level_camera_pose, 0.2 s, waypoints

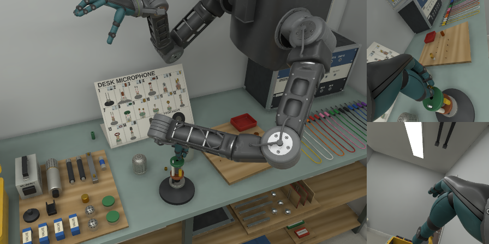R -251 380 926, -57 57 -59, -59 -79 -19, 96, tips 15 -12 123, 21 106 124, 4 106 125, -13 107 122. L 6 826 851, 0 100 0, -46 0 -89, 3, tips 15 -38 124, 24 -57 126, 6 -55 126, -10 -41 60. Base. Camera 1009, 1 62 78, 100 -2 0
R437595482443557441441421481096t500500500i500500500m500500500r500500500 L502706463500600500454500411003t500500500i500500500m500500500r500500500 B500500500

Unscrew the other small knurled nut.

L502706463500600500500500400000t501491497i499505498m500506497r500500498
